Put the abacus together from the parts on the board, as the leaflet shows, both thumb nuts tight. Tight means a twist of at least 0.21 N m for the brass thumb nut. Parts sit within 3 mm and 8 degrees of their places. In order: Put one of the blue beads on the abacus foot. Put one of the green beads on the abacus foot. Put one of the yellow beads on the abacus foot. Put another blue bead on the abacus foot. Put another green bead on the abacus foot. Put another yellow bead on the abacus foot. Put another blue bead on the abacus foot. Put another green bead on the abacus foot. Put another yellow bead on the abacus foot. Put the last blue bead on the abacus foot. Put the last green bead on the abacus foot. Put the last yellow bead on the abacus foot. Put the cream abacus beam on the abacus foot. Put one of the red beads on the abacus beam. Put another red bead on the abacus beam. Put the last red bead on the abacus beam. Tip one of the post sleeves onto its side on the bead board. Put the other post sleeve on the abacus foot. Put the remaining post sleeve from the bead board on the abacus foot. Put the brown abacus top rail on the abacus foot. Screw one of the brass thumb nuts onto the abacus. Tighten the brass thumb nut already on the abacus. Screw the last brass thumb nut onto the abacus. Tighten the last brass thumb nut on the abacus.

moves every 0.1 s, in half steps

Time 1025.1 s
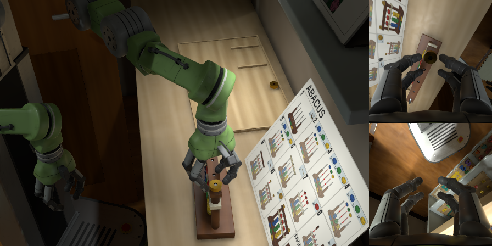C541 R415736450500600500569500572029t518477646i518523647m482523647r482477647e339669462 L506702433500600500413500450033t519524646i518475647m482476646r482524646e461645495

L485500490500380500500e495484493
L488502488498396500500
L493502491500420500500
L497500495500454500500
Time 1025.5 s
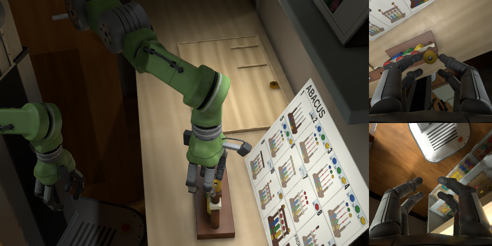C541 R415736450500600500569500572029t518477646i518523647m482523647r482477647e339669462 L504702430500600500470500405033t519524646i518475647m482476646r482524646e460641493

hold
hold
hold
L499500504t500496500i500506499m500504500r500496500
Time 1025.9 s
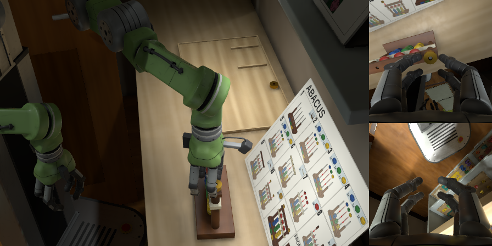C541 R415736450500600500569500572029t518477646i518523647m482523647r482477647e339669462 L504702430500600500477500403033t519524646i518475647m482476646r482524646e460641493

hold
L499498504t500496500i500505500m500504500r500496500
Lt500496500i500504500m500504500r500496500
Lt500496500i500499500m500504500r500496500
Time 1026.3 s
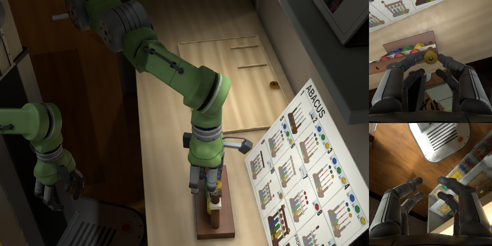C541 R415736450500600500569500572029t518477646i518523647m482523647r482477647e339669462 L504702430500600500476500403024t519520647i518480647m482481646r482519646e460641493

L499498504500504500500t500498499i500504498m500503499r500497499
L501498508500528500500t500495497i500510496m500508497r500492497
L502498512498558500500t500490496i500517494m500513495r500487495
Re500498500 L506498515498590500500t500489496m500512495r500488495e503526509
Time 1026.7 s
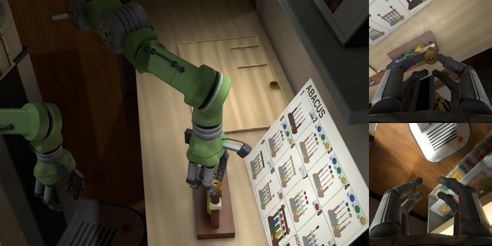C541 R415736450500600500569500572029t518477646i518523647m482523647r482477647e339669462 L505703431500600499450499413022t519519646i518482646m482491643r482509643e460642494

L510496516500612500500t500488497i500516495m500508497r500492497e505526505
Re500504502 L512496514500620500500t499488496e508522501
Re500500502 L515496510500622500500e510518500
L517498507500622500500i500517494
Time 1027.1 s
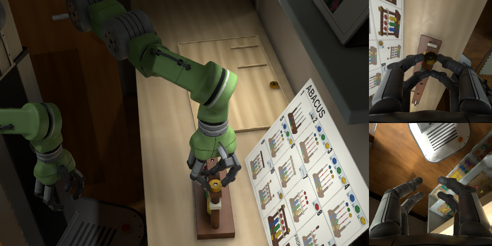C541 R415736450500600500569500572029t518477646i518523647m482523647r482477647e339669462 L508703433500600500402500481021t518518646i518481646m482493642r482507642e461647495

L518498503500622498500
L516498501498624498500
L515498496498624500500
L513498492500622500500
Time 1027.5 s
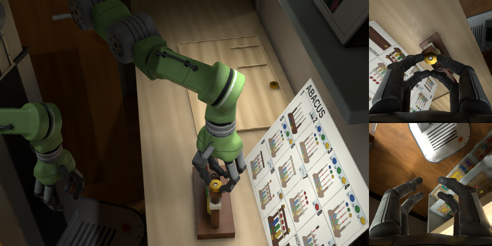C541 R415736450500600500569500572029t518477646i518523647m482523647r482477647e339669462 L511703432500600500423500563021t518518646i518481646m482493642r482507642e464649494

L510496487500622500500
L506496487500624500500
L504498485498624500500
L501496484498622500500
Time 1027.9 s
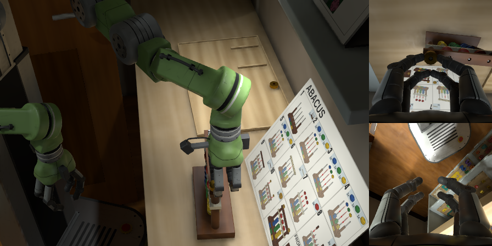C541 R415736450500600500569500572029t518477646i518523647m482523647r482477647e339669462 L513703429499600500500500600021t518518646i518481646m482493642r482507642e466647490

L494496485498622498500
L492496487498622498500
L488496488500622500500
L485496490500624500500
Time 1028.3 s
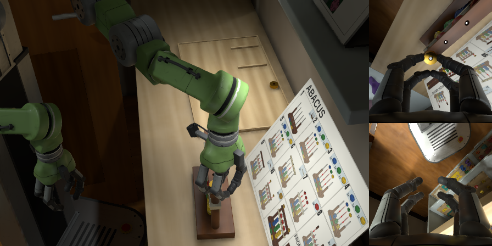C541 R415736450500600500569500572029t518477646i518523647m482523647r482477647e339669462 L511703425500600500576500564021t518518646i518481646m482493642r482507642e466647488

L483496493500624500500
L480496497498622500500
L480496501498622500500
L479496505500624498500
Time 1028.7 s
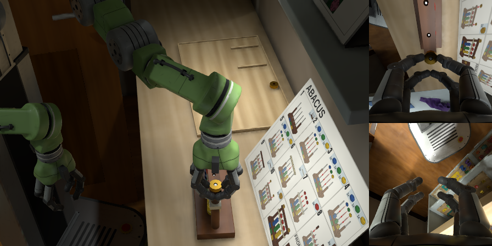C541 R415736450500600500569500572029t518477646i518523647m482523647r482477647e339669462 L508703425500600499598500482021t518518646i518481646m482493642r482507642e464650488

L480496509500622498500
L484496514500622500500t501489496i499517494
L485496516500622500500i499517494
L489496518500622500500i499517494
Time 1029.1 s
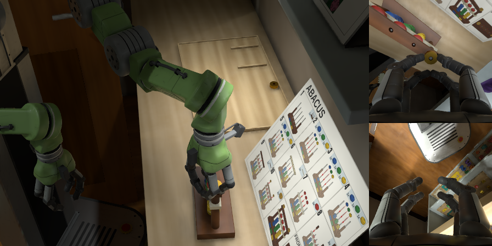C541 R415736450500600500569500572029t518477646i518523647m482523647r482477647e339669462 L505703427500600500549500413021t519519646i518482647m482493642r482507642e462655489

L493496519500620500500i498517494
L497496518500604500500i499517494
L497496516500580498500i499517494
L498496510500546500500i499516494
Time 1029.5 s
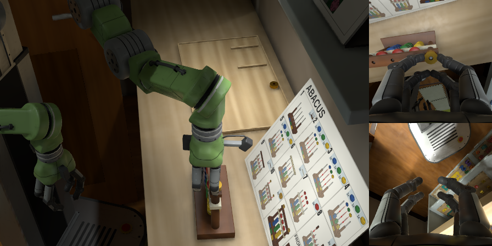C541 R415736450500600500569500572029t518477646i518523647m482523647r482477647e339669462 L504703430500600500484500401021t519519647i518482647m482493642r482507642e461658491

L499498506500518500500i499516494
Li499516493
L498496502i499516494
Lt500491496i499512495m500502499r500498499
Lt500497499i500504499m500501500r500499500
